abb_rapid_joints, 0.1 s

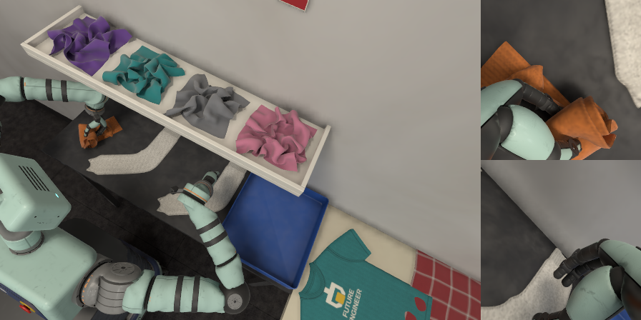R joints 54 84 -13 131 96 -101 88, 524 -280 901, 8 0 -100, 100 0 8, 43, tips 13 12 104, 18 67 105, 3 68 105. L joints 121 66 -106 93 153 -112 60, 489 249 845, -78 33 -53, -50 17 85, 15, tips 13 -27 103, 17 -54 105, 3 -56 105. Torso joints 100. Base. Camera 230 -444 1776, 45 12 -89, 46 -88 12
T_ROB_R: MoveAbsJ [54.0,84.0,-13.1,130.7,95.7,-100.9,88.1], vmax, fine, tool0;
T_ROB_R: g_MoveTo 42.9;
T_ROB_R: Set_thumb [13.0,11.9,104.1];
T_ROB_R: Set_index [17.8,67.2,105.3];
T_ROB_R: Set_middle [3.5,67.5,104.9];
T_ROB_L: MoveAbsJ [121.5,66.1,-105.6,93.3,152.8,-111.9,60.1], vmax, fine, tool0;
T_ROB_L: g_MoveTo 14.9;
T_ROB_L: Set_thumb [13.2,-27.2,103.4];
T_ROB_L: Set_index [17.3,-53.8,104.9];
T_ROB_L: Set_middle [3.3,-55.8,104.9];
Set_torso [99.8];
Set_base [0.0,0.0,0.0];

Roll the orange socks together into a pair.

T_ROB_R: g_MoveTo 43.0;
T_ROB_R: Set_thumb [13.1,11.7,104.1];
T_ROB_R: Set_index [17.7,67.5,105.1];
T_ROB_L: MoveAbsJ [120.4,68.2,-105.1,92.1,152.2,-108.9,61.1], vmax, fine, tool0;
T_ROB_L: g_MoveTo 11.9;
T_ROB_L: Set_thumb [13.4,-29.2,102.8];
T_ROB_L: Set_index [17.3,-53.0,104.5];
T_ROB_L: Set_middle [3.4,-55.4,104.5];
Set_base [0.0,0.1,0.0];
